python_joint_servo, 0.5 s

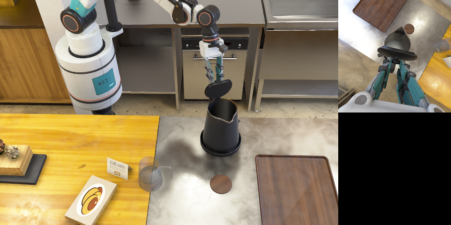R joints -22 32 121 -15 76 49, 714 214 298, 32 -14 -94, -42 -91 -1, 23. Torso joints 268. Camera 1486 -617 1305, -55 41 -73, 65 76 -6
arm.servo_j([-0.392, 0.557, 2.115, -0.262, 1.326, 0.862])
arm.gripper.move(0.023)
torso.move(0.268)

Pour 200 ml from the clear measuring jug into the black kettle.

arm.servo_j([-0.392, 0.560, 2.117, -0.262, 1.329, 0.862])
arm.gripper.move(0.051)
